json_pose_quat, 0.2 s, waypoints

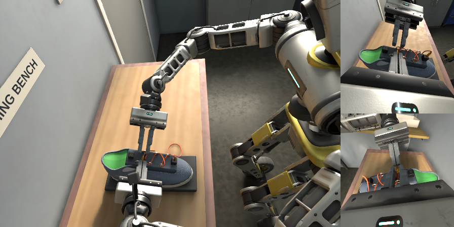R 549 95 177, 21 91 -35, 94 -10 32, 12. L 556 140 166, 3 -92 -39, -94 10 -33, 2. Base. Camera 412 414 740, 7 -62 -78, -99 5 -13
{"right": {"position": [0.549, 0.095, 0.177], "rotation": [0.270, -0.544, -0.615, -0.503], "gripper": 0.012}, "left": {"position": [0.556, 0.140, 0.166], "rotation": [0.305, 0.485, -0.678, 0.460], "gripper": 0.002}, "base": [0.000, 0.000, 0.000]}

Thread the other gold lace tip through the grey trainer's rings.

{"right": {"position": [0.552, 0.105, 0.173], "rotation": [0.276, -0.541, -0.610, -0.509]}, "left": {"position": [0.558, 0.145, 0.167], "rotation": [0.340, 0.461, -0.661, 0.485], "gripper": 0.000}}
